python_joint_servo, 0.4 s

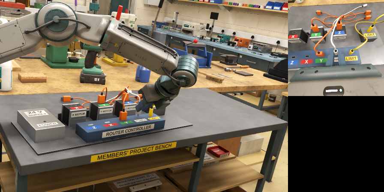R joints 13 57 -22 55 54 99 51, 674 -102 82, -5 69 -72, 100 8 1, 12. Torso joints 470. Base. Camera 110 -858 398, 58 77 -28, 82 -56 15
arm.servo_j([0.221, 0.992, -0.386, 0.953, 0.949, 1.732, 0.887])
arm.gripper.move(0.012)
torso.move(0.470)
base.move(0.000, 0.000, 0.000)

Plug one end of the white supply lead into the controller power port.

arm.servo_j([0.229, 1.002, -0.371, 0.973, 0.963, 1.729, 0.869])
arm.gripper.move(0.000)
